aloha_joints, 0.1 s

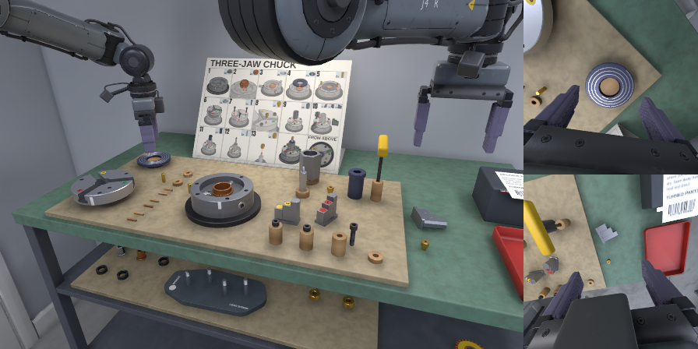R joints -12 -10 35 110 -17 -95 -20, 300 -400 186, 0 0 -100, 0 -100 0, 94. L joints 8 22 -13 72 -58 -62 7, 410 290 77, 0 -1 -100, 86 52 0, 94. Torso joints 786. Base. Camera -302 -285 382, 85 31 -43, 33 -94 -2
[0.139, 0.382, -0.235, 1.248, -1.011, -1.085, 0.127, 1.00, -0.201, -0.178, 0.617, 1.926, -0.289, -1.663, -0.351, 1.00, 0.786, 0.000, 0.000, 0.000]

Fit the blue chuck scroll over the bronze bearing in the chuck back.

[0.145, 0.391, -0.289, 1.195, -0.922, -1.036, 0.077, 1.00, -0.201, -0.178, 0.617, 1.926, -0.289, -1.663, -0.351, 1.00, 0.786, 0.000, 0.000, 0.000]
